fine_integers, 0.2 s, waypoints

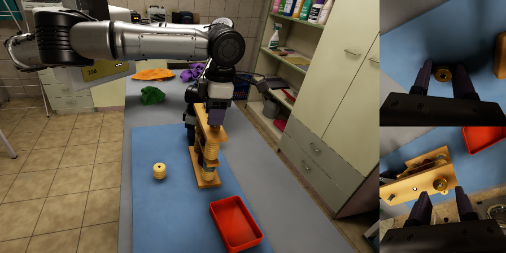R 644 -29 270, -1 0 -100, 66 -75 -1, 44. L 461 135 24, 0 -1 -100, 36 -93 0, 40. Camera 878 -426 553, -50 64 -58, 76 65 5
64401,-2892,27032,-29332,-11120,62,4431,46140,13509,2381,30849,5663,-4,3968

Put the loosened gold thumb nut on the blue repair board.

64666,-2073,26232,-30446,-7881,18,4431,46151,13488,2380,30838,5665,-5,4489
